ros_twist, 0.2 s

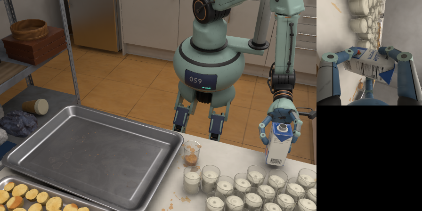R 447 349 98, 93 12 -35, 36 -48 80, 65, tips 0 -40 146, 32 14 146, -41 22 147. Camera 1229 236 720, -77 -28 -58, -35 94 1

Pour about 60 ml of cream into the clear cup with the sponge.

twist: {linear: {x: 0.052, y: -0.127, z: 0.038}, angular: {x: 0.57, y: 0.10, z: 0.06}}
gripper: {position: 0.050}
thumb: {thumb_x: 0.000, thumb_y: 0.000, thumb_z: 0.000}
index: {index_x: 0.000, index_y: 0.000, index_z: 0.000}
middle: {middle_x: 0.000, middle_y: 0.000, middle_z: 0.000}
